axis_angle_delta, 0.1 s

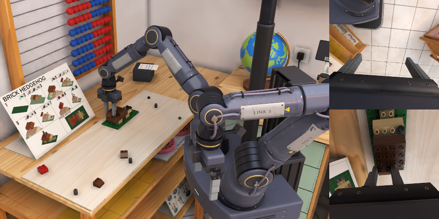R 385 -608 71, 0 0 -100, -72 69 0, 30. L 241 271 337, 0 0 -100, 0 100 0, 110. Base. Camera 564 1016 1021, -23 -83 -50, -97 26 1

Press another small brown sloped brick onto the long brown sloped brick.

right position: 0.0 0.0 -0.1; rotation: 0.64 0.75 0.13 0.1; gripper: 4.0
left position: 0.0 -0.1 0.0
base: 0.0 0.0 0.0
